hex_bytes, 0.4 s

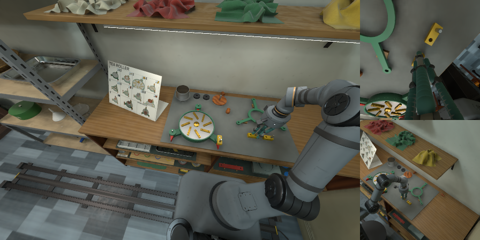R 461 628 356, 0 100 0, 87 0 -49, 23. Base. Camera 676, 0 81 59, 100 0 0

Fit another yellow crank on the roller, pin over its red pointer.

800800800800800800FFF800800800
